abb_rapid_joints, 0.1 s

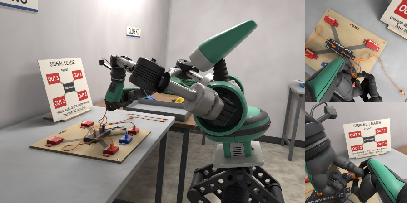R joints 124 38 -104 127 -140 69 -36, 536 22 122, 39 60 -70, 89 -44 12, 3, tips 18 34 106, 20 57 108, 7 45 63, -10 43 56, -22 42 51. L joints 130 34 -103 94 114 -78 127, 530 17 127, -14 -71 -68, -34 -61 71, 12, tips 17 -28 107, 17 -66 108, 6 -43 74, -10 -40 66, -21 -39 60. Torso joints 159. Base. Camera 46 1324 419, 24 -95 -19, -96 -26 8
T_ROB_R: MoveAbsJ [124.5,38.2,-103.8,127.1,-139.5,69.2,-36.2], vmax, fine, tool0;
T_ROB_R: g_MoveTo 2.6;
T_ROB_R: Set_thumb [18.2,33.7,106.3];
T_ROB_R: Set_index [19.5,57.3,108.1];
T_ROB_R: Set_middle [6.6,45.3,62.9];
T_ROB_R: Set_ring [-10.0,43.2,56.1];
T_ROB_R: Set_little [-22.0,41.7,50.7];
T_ROB_L: MoveAbsJ [130.4,34.0,-102.9,94.4,113.7,-78.2,127.2], vmax, fine, tool0;
T_ROB_L: g_MoveTo 11.7;
T_ROB_L: Set_thumb [17.5,-27.8,106.6];
T_ROB_L: Set_index [17.4,-66.0,107.5];
T_ROB_L: Set_middle [5.8,-43.1,73.7];
T_ROB_L: Set_ring [-9.7,-40.1,66.3];
T_ROB_L: Set_little [-21.3,-39.0,59.6];
Set_torso [158.6];
Set_base [0.0,0.0,0.0];

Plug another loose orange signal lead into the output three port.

T_ROB_R: g_MoveTo 0.0;
T_ROB_R: Set_thumb [19.5,41.8,102.3];
T_ROB_R: Set_index [20.3,49.5,104.0];
T_ROB_R: Set_middle [6.6,44.5,63.5];
T_ROB_R: Set_ring [-10.1,43.4,56.1];
T_ROB_R: Set_little [-21.7,41.7,50.6];
T_ROB_L: MoveAbsJ [130.4,34.1,-102.9,94.6,113.7,-78.2,127.3], vmax, fine, tool0;
T_ROB_L: g_MoveTo 11.5;
T_ROB_L: Set_thumb [17.8,-27.6,106.2];
T_ROB_L: Set_index [17.3,-65.5,107.5];
T_ROB_L: Set_middle [5.7,-43.2,73.9];
T_ROB_L: Set_ring [-9.7,-40.1,66.5];
T_ROB_L: Set_little [-20.8,-38.8,59.2];
